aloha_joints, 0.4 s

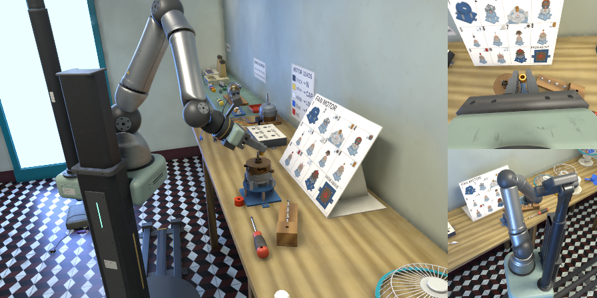R joints 60 27 -60 134 103 64 44, -3 -480 199, 44 -69 -58, -85 -53 0, 16. Torso joints 507. Base. Camera -994 -691 610, 88 29 -38, 29 -96 -7
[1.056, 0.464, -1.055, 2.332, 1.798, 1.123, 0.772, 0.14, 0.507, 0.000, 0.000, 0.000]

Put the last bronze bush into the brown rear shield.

[0.920, 0.379, -1.060, 2.432, 1.846, 1.037, 0.715, 0.08, 0.507, 0.000, 0.000, 0.000]
